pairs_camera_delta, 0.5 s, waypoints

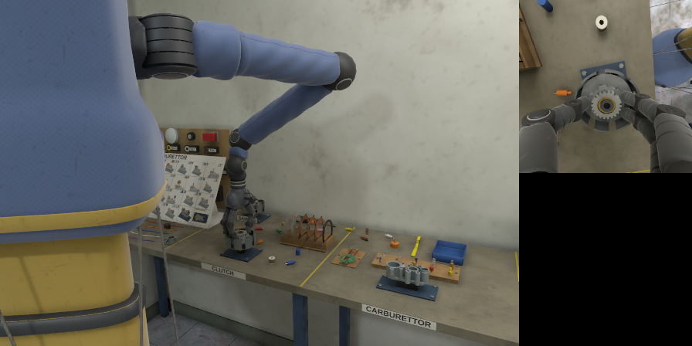R -72 225 1455, 5 97 23, -72 19 -67, 51, tips 0 -37 177, 15 34 178, -15 38 177. Base. Camera 632, -4 -97 -22

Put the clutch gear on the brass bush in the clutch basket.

position x=-1 y=+0 z=-2 rotation rx=-0.1 ry=+0.0 rz=+0.0 grip=-22 thumb thumb_x=+0 thumb_y=+8 thumb_z=-1 index index_x=+0 index_y=-7 index_z=-1 middle middle_x=+0 middle_y=-7 middle_z=-1 | base forward=+0 left=+0 turn_left=+0.0
